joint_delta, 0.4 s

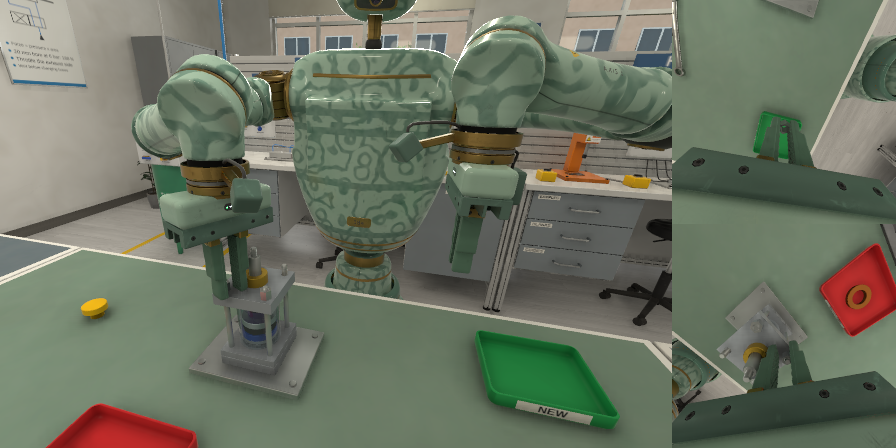R joints 84 19 -70 79 116 -125 36, 567 -94 139, 2 1 -100, 89 -45 1, 16. L joints 95 40 -81 104 130 -120 17, 494 181 177, -1 -1 -100, -100 -3 1, 12. Torso joints 288. Base. Camera 857 106 351, -91 -21 -37, -23 97 2

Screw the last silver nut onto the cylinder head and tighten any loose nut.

R499506501508499503501499 L502500499505500500505488 B500500499
